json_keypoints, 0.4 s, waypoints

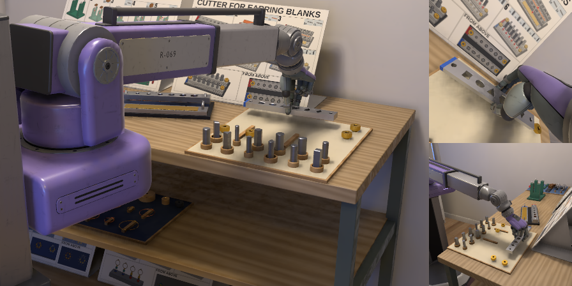R 848 159 47, 0 0 -100, 95 30 0, 28, tips 14 24 122, 24 67 123, 7 68 123, -8 28 66, -17 31 57. Base. Camera -544 -895 626, 67 64 -37, 69 -72 1
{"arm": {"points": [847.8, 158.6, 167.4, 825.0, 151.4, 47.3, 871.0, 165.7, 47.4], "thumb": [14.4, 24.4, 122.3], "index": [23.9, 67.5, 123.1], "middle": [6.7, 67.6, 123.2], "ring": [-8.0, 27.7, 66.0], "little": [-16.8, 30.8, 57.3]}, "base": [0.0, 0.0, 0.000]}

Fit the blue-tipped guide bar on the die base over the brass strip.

{"arm": {"points": [847.7, 159.0, 178.8, 832.1, 153.6, 58.8, 864.6, 163.7, 58.9], "thumb": [18.6, 55.6, 110.2], "index": [22.0, 50.9, 119.1], "middle": [5.7, 51.0, 116.4], "ring": [-8.0, 27.8, 63.7], "little": [-16.7, 30.6, 56.7]}}
